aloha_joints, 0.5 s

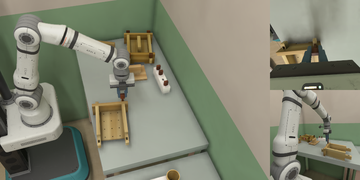R joints 18 9 109 -3 61 85, 484 -147 105, 0 -4 -100, 98 -20 1, 20. Torso joints 292. Base. Camera 250 -961 1152, 22 60 -77, 95 -31 3
[0.312, 0.165, 1.901, -0.047, 1.066, 1.485, 0.18, 0.292, 0.000, 0.000, 0.000]

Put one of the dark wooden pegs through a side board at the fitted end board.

[0.313, 0.206, 1.955, -0.048, 0.973, 1.488, 0.00, 0.292, 0.000, 0.000, 0.000]
